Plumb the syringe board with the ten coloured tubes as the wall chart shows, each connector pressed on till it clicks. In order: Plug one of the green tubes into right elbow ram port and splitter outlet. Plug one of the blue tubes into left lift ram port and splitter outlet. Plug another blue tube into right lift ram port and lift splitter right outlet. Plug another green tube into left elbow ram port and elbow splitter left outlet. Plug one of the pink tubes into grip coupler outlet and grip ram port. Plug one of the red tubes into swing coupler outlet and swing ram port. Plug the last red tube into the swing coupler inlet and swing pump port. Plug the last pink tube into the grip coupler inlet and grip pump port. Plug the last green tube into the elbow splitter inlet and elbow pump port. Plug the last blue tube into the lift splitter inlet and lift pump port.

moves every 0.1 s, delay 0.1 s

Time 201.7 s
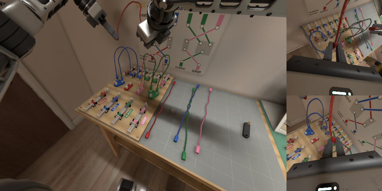C544 R501535362484569570586474544012e568502286 L472535385564576512534487407012e423518312 E513543

R454509518499514523500 L500509518515502490500
R475521510500507513500 L501521509508501494500
R492536504 L501536503
R500555501500500501500 L501555501
R501567500 L500567500e489529495
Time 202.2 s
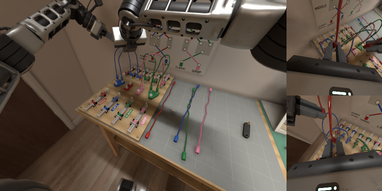C544 R484547368477565572596501529012e558513291 L472547392573564523530500405012e417531311 E513543

R500563500 L499563500500500500500
R500550499e498523504 L499550500
R500535498e498515502 L501534500
R500522499e499511501 L501522500
R500510500e500505500 L500510500
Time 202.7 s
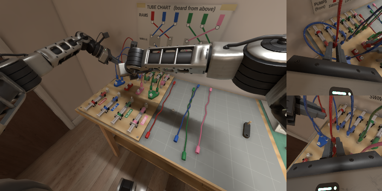C544 R484575368477565572596501529012e558525292 L472574392573564523530500405012e415541309 E513543

hold
hold
hold
hold
R500500500
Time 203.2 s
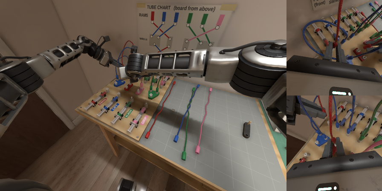C544 R484576368477565572596501529012e558525293 L472576392573564523530500405012e415541309 E513543

R500502500 L500502500
R500509500 L500510500
R500516499 L501517500
R500515499 L501515500
R500509500 L500509500
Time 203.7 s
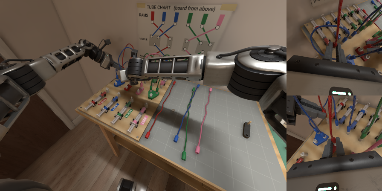C544 R484581367477565572596501529012e558528293 L472581392573564523530500405012e416544309 E513543

R500506500 L500506500
R500508500 L500508500
R500511500 L500511500
R501515500 L500515499
R501519500 L500519499
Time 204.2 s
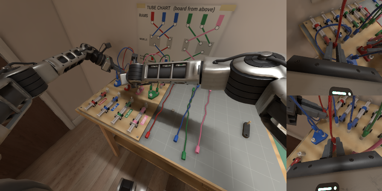C543 R484584368477564573596501530012e557530294 L472584393574563524530501405012e416546310 E513543

R501522500 L500522499
R500518500 L500521499
hold
hold
hold
R501509500 L500510499
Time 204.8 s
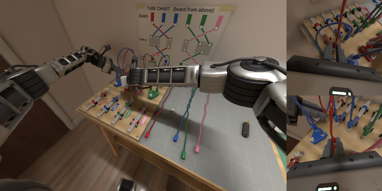C543 R484586369477562575596501529012e557532294 L472585393575562525530502405012e416547310 E513543

R501502500496500499510 L500503499497501503510
R501501500497500499509 L500502499498501503509
L500501499
hold
R500498499 L499498500
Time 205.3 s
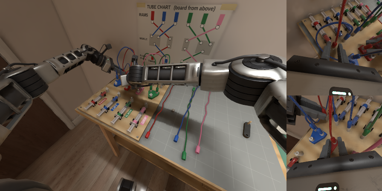C544 R484585368477565572596501530021e557531293 L472585392573564523530500404021e416545309 E513543

R502492493e504490500 L493493498
R504484486 L486485496
R505472484 L484471495
R504460487 L486459496
R503447493 L491447498
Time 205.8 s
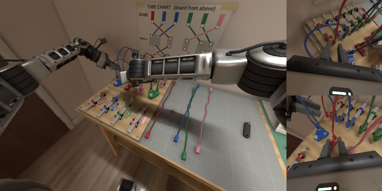C544 R486573362477565572596501530021e563522292 L466573390573565523529501404021e411540307 E513543

R501438497e503464493 L496439500
R500433500 L500434501
R499434501 L501435501
R500447501 L500448501
R503463500500499498500 L500463498499499500500
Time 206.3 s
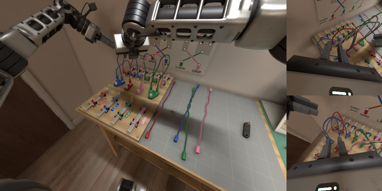C544 R486540361477565572595501530021e563506288 L465540390573565523529500404021e415525310 E513543

R521479496501494491500 L500480491495498502500
R541489492502487482500 L499491482490496505500
R558494489502480474500 L500496471486494508500
R564497489502476469500 L501497463483493509500
R559500494501475469500 L502500459484493510500e484490489
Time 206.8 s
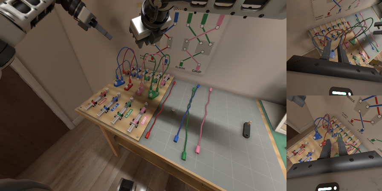C544 R509533357483571569578467554021e580500281 L465534378564576515538485409021e411520307 E513543

R551505500500476472500 L505503456486493510500
R547509506499477475500 L509508450487493510500
R547512510498478475500 L512512445487493511500
R545516514498478475500 L516515443487493511500
R540519516499478476500 L518517442487493510500
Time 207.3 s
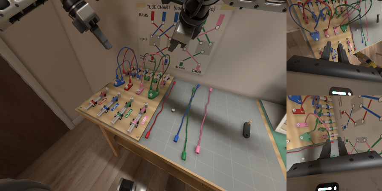C544 R535538360491579561525442578021e593503277 L471538351546589502555474421021e402518300 E513543

R533520518499479477500 L520520443487494510500
R524521518499480478500 L522521446487494510500e501496500
R515522518497481480500 L525521449489494510500
R509523517496481482500 L529522451491495511500
R506526516495482483500 L532525451491495511500
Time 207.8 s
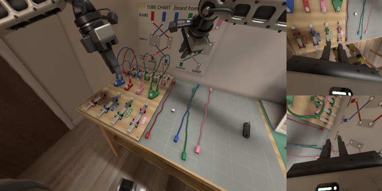C544 R547550369500583556472447580021e590508281 L483550322528595488569472434021e404516301 E513543

R505528516495483484500 L536528451492495511500
R505530515496484485500 L536530453492495511500
R505531513496484485500 L534530457492495511500e542495520
R504531511495484485500 L529531464492495511500
R502531508495484485500 L522530472492495512500
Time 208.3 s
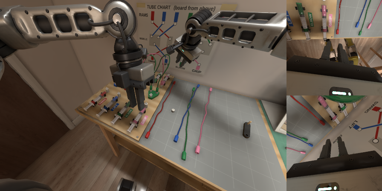C544 R550566377508587548436468570021e580516287 L501566298508597476580479444021e424514311 E513543

R501531505493483484500 L513530482491495515500
R501530503491482483500 L506529490491496518500
R500528502490483484500 L502527494490497520500
R500524501490486486500 L500523496491498519500
R500514500494492491500 L500513499495499511500
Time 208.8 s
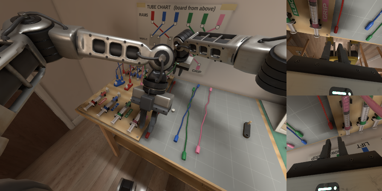C544 R550582379520590538412500548021e567525292 L505581292479589459588499452021e445520317 E513543

L500504500
L500500500500500500500
hold
R500501500501500500497
R499507494506501498497
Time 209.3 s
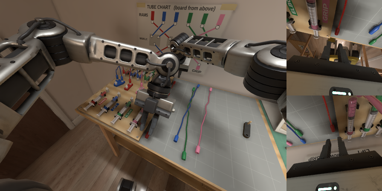C544 R550583378523590538411503546018e567526292 L505582292476588458588501452021e447521317 E513543

R497513488511502496500
R497516487512502496500e519490495
R497517489510501497500
R498515493
R500512497
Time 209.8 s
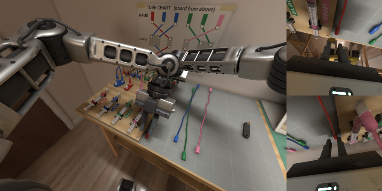C544 R549591373528581551412500548018e575523290 L505582292476588458588501452021e447521317 E513543

R500509500
R500507501
R501506500500501499500
hold
R501505500499500499482
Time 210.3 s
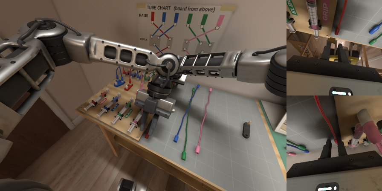C544 R549593373528580552413499549019e575524291 L505582292476588458588501452021e447521317 E513543

hold
hold
hold
R503505499
R504504499
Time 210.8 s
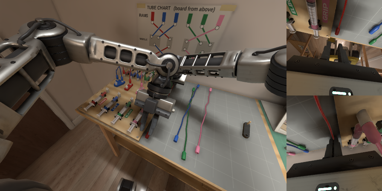C544 R549593373528580552412499548003e575524290 L505582292476588458588501452021e447521317 E513543

R505504498
R505505498
R505506498499501500517
hold
hold
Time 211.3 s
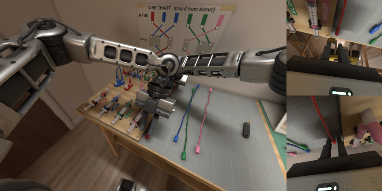C544 R550594372528581552413499549020e576524290 L505582292476588458588501452021e447521317 E513543

hold
R500498501
R500492501
R501485502500500500503
R502482504499500500500
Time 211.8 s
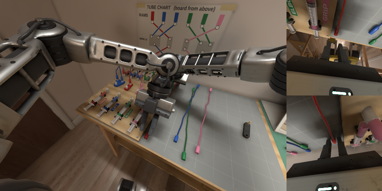C544 R551590373528581551413500549023e576523290 L505582292476588458588501452021e447521317 E513543

R504484508
R506486512498500501500
R506489511498500501500
hold
hold
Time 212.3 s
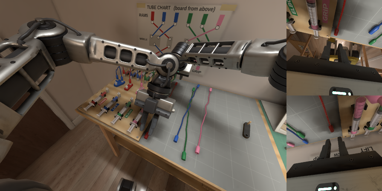C544 R553584377527583549413500549023e575522290 L505582292476588458588501452021e447521317 E513543

hold
R500509498504501498500 L501510502493499503496
R499516495507501496500 L503519504487499506500
R499518495506501496500 L503521504488499506500
R499514497504501498500 L502517502492499504500
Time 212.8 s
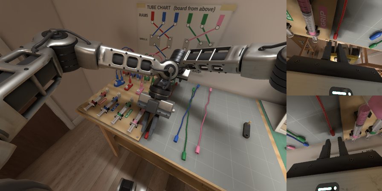C544 R553589375531578554413500550023e575523290 L506588293471579446589500454017e451528317 E513543

R499512498502500499500 L501512501496500502500
R500510499 L500509500
R500507500 L500508500500500500500
R499506501 L500510500
R500504501 L500511500
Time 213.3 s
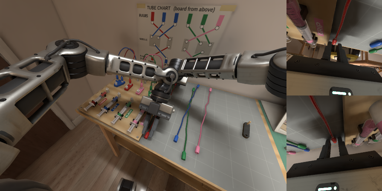C544 R552594375532576556413500550023e575525291 L506591294469576443589501454017e453531318 E513543

L500513500
R500503501499500500478 L500513500501500498483
hold
hold
R501503501
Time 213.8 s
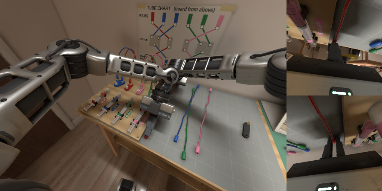C543 R552594375532577556413500550012e575525291 L506591294469576442588501453000e454531318 E513543

hold
hold
hold
L498508501502500500524
L499501500
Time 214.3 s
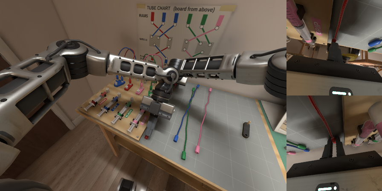C543 R552594375532577556413500550012e575525291 L507591293470576442588500453000e454531318 E513543

L499495499505500499500
L498489498507499497500
L497487498507499496500
L497488499506500496500
L499493500504500498500
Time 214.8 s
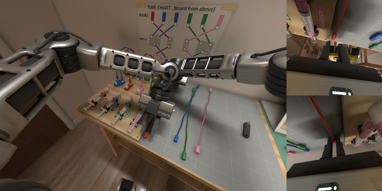C544 R552593375532577556413500550012e575525291 L505586292474583450589500454024e449525317 E513543

hold
L500500500500500500500
hold
hold
hold
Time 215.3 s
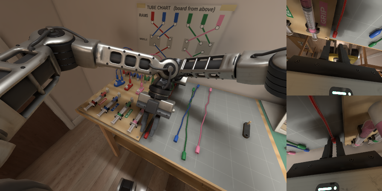C544 R552593375532577556413500550012e575525291 L505585292474584451589501454024e449525317 E513543

L504506506498501501495
L507511511497502501500
L507514510497502501500
L505513507498501501500
L502512504
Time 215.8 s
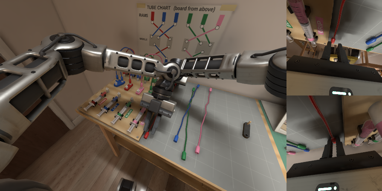C544 R552593375532577556413500550012e575525290 L508590296472581449588500452019e453529317 E513543

L500510502
L500508501
L501507500
hold
hold
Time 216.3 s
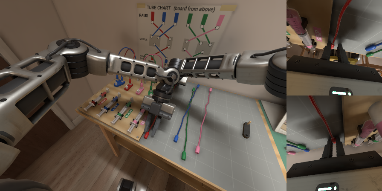C544 R552594375532577556413500550012e575525291 L508593296471581449588501452019e454531318 E513543

L500503500500500499481
hold
hold
hold
hold
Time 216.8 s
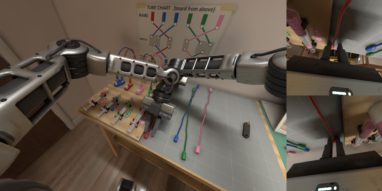C544 R552594375532577556413500550012e575525291 L508593296472581449588500452019e454531318 E513543

hold
hold
L500504498
L501503498
L502501497
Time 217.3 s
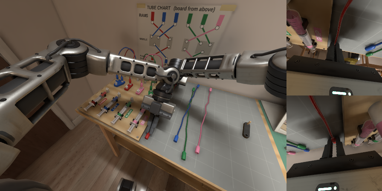C544 R552594375532577556413500550012e575525291 L508593297472581449588500452003e454531318 E513543

L503501497
L503503497
L502504498499500500516
L501504498
hold
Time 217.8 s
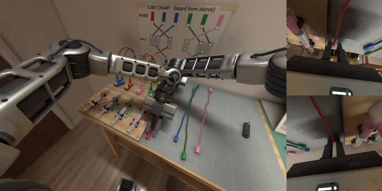C544 R552593375532577556413500550012e575525291 L509594296471581448588500452019e455531317 E513543

hold
L500497500
L500491500
L500485499501500500503
L498484496
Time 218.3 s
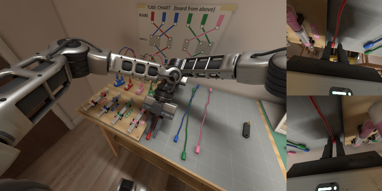C544 R552593375532577556413500550012e575525291 L509590295472581449588500452020e455529317 E513543

L496484492501500499500
L494485489502499499500
L494490490502500499500
L497496495
hold
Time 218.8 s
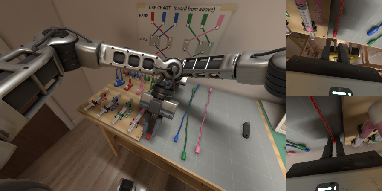C544 R552594375532577556413500550012e575525291 L507584291473583451588500452022e451525317 E513543

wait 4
L501501501
hold
L500500501
hold
hold
L499511503495498502503
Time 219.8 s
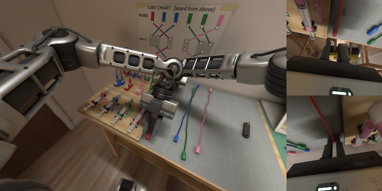C544 R552594375532577556413500550012e575525291 L507584291473583451588500452022e451525317 E513543

L498521505491497505500
L498520504493498504500e507515501
L500513502e504507501
L500509501e502503500
L500509500500500500500e501504501
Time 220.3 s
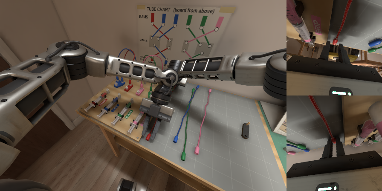C544 R552594375532577556413500550012e575526291 L507592292470577443589500454025e453532318 E513543

L500511500e501505501
L500512500500500499475
L499511500
hold
hold
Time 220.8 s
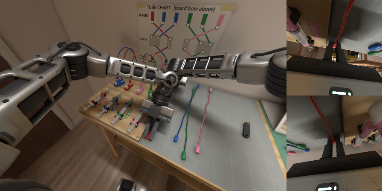C544 R552593375532577556413500550012e575525291 L507594292471577443589500454012e453532318 E513543

hold
hold
R500492499501502505500 L498492503503500495500
R498481497503504510500 L498481505506500490500
R496470496505505513500 L499470506508500485500
R496466495505506514500 L498467507508500484500
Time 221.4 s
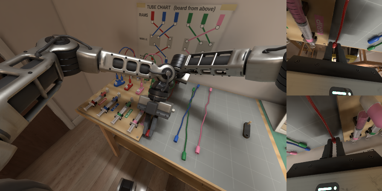C544 R551586374525578558417487554012e580521288 L506586294482584449588491454012e445527317 E513543

R496464495505507516500 L497464508508500484500
R494461494505508517500 L495461510508501484500
R492454494504509517500 L491454513508503485500
R489447494502510517500 L486448515508504486500
R487443495502511518500 L480444518509504487500
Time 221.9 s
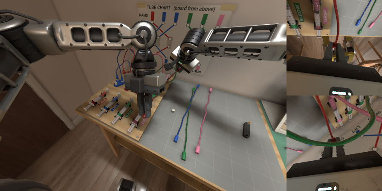C544 R547563371510578561435459563012e589511282 L502563300507593463581473448012e426516313 E513543

R484443494502512519500e501478491 L476443521509504487500e465482481
R482448494502513521500e499480492 L474448523509505486500e465488480
R479456494503514522500 L472456524510505486500
R478471494502515522500 L471471526510505486500
R475484493500515523500 L472484528512506486500
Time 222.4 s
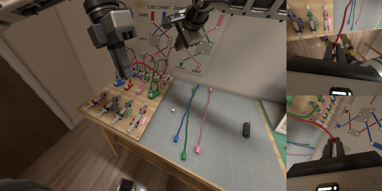C544 R537537367495577564474437573012e588502279 L488537313529593479567464436012e408512302 E513543

R469492492498517525500 L470492532514507486500
R463496491496518527500 L468495535516507487500
R457498491496519529500 L467497538517508487500
R454499492495520530500 L468498539517508486500
R452500492495520531500 L469499538517508486500
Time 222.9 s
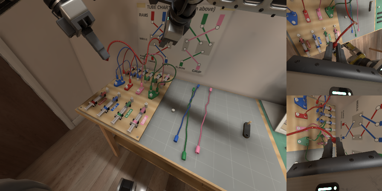C544 R516534363478574564532444576012e583503282 L470534332552586499548470417012e393521292 E513543

R450501493495521531500 L471500537518508487500
R443501494492522532500 L474501537521508488500
R438503496489521533500 L477503536522507489500
R444506498489518529500e467508510 L481506530520506491500
R457510499492514523500 L487510523515504493500
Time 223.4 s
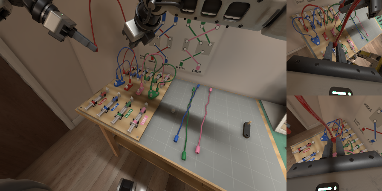C544 R486536360463567564580488559012e568507287 L457535351570569519531494405012e386528284 E513543

R477524500496508513500 L494524512508502496500e493505488
R493541500 L499540504503501499500
R500557500500501501500 L500556501
R501565500 L500566500
R500560499 L500561499
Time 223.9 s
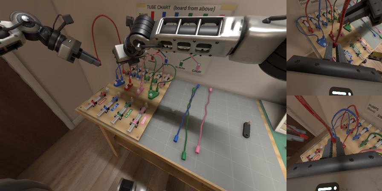C544 R480560360460564565585500552012e566519291 L455559355573564523529501404012e383533278 E513543

R500548499 L500548499
R500533499 L499532500
R500521500e498509501 L499521500
R500510500 L500510500
hold
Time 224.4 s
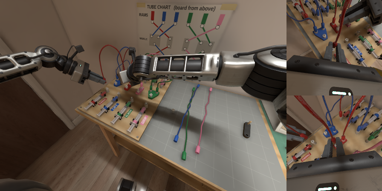C544 R480576360460564565585500552012e565527292 L455576354573565523529501404012e383536278 E513543

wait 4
R501499500 L500499499
hold
hold
hold
R499509500 L500510500
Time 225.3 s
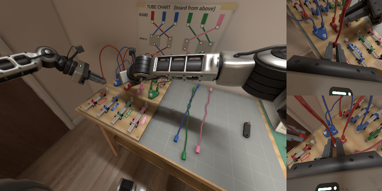C544 R480576360460564565585500552012e566527292 L455575354573565523529501404012e382536278 E513543

R499516499 L501518500
R500515499 L501517500
R500509499 L500509500
R500507500 L500507499
R500508500 L500508500
